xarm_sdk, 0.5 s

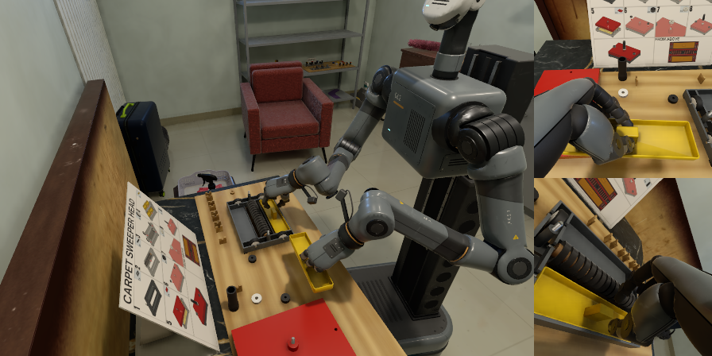R 515 -62 75, 7 -36 -93, 99 -12 12, 12, tips 17 26 124, 25 66 125, 6 43 71, -13 40 63. L 460 232 126, 10 -54 -84, -87 -45 19, 1, tips 16 -33 123, 24 -57 125, 6 -44 63, -14 -42 56. Base. Camera 633 766 748, -10 -82 -56, -99 13 -3
right.set_servo_cartesian([515.0, -62.1, 75.2, 172.6, 20.5, 80.5])
right.set_gripper_position(108)
right.move_thumb(16.7, 26.0, 123.7)
right.move_index(25.3, 66.1, 124.6)
right.move_middle(5.6, 43.2, 70.6)
right.move_ring(-13.2, 40.3, 62.5)
left.set_servo_cartesian([460.5, 231.5, 125.8, 167.3, -30.9, -55.8])
left.set_gripper_position(7)
left.move_thumb(15.6, -33.3, 123.0)
left.move_index(24.4, -56.9, 124.9)
left.move_middle(5.6, -44.5, 63.5)
left.move_ring(-13.5, -42.5, 56.3)
base.move(0.0, 0.0, 0.0)

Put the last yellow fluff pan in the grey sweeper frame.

right.set_servo_cartesian([500.9, -161.3, 143.7, 173.5, -1.2, 95.5])
right.set_gripper_position(184)
right.move_thumb(16.7, 20.4, 123.7)
right.move_index(25.2, 71.9, 124.6)
right.move_middle(5.6, 43.8, 74.3)
right.move_ring(-13.3, 40.2, 65.7)
left.set_servo_cartesian([538.5, 109.2, 126.8, 166.8, -31.2, -54.5])
left.set_gripper_position(0)
left.move_thumb(19.2, -46.2, 119.1)
left.move_index(23.4, -44.1, 119.9)
left.move_ring(-13.4, -42.5, 56.2)
